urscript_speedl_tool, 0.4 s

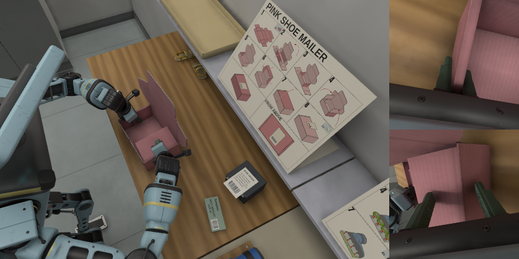R -133 989 551, -18 68 71, 49 69 -53, 66. L -262 1057 753, 33 92 22, 54 1 -84, 9. Base. Camera 1905, 0 84 55, 100 0 0

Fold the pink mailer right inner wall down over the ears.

speedl(in_tool([-0.011, 0.012, 0.037, -0.94, -0.11, -0.54]), a=5) # right
rq_move(118) # right
speedl(in_tool([0.000, 0.000, 0.000, 0.00, 0.00, 0.00]), a=5) # left
rq_move(239) # left
set_base([0.000, 0.000, 0.000])
